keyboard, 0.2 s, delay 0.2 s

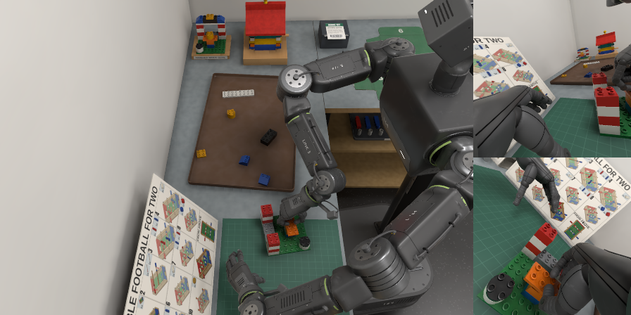R 113 1038 541, 0 100 -3, -99 0 -14, 5, tips 14 25 90, 15 50 91, 6 36 62, -8 34 55, -18 33 50. L -10 1028 407, 20 81 55, 66 30 -69, 81, tips 13 10 103, 18 -89 104, 3 -90 105, -11 -90 102, -24 -88 86. Base. Camera 1093, -4 79 61, 100 5 0

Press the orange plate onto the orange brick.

R> f9 x5 thumb 0 2 0 index 0 -2 0
